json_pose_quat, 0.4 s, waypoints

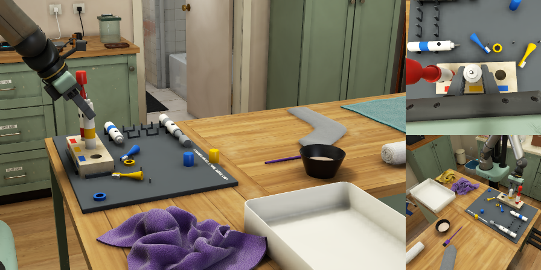R 351 473 141, 54 3 -84, 6 -100 0, 26. Base. Camera 142 -773 524, 36 87 -34, 92 -38 0
{"arm": {"position": [0.351, 0.473, 0.141], "rotation": [0.009, -0.958, -0.026, -0.284], "gripper": 0.026}, "base": [0.000, 0.000, 0.000]}

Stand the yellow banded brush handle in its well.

{"arm": {"position": [0.351, 0.473, 0.123], "rotation": [0.008, -0.958, -0.026, -0.284], "gripper": 0.000}}
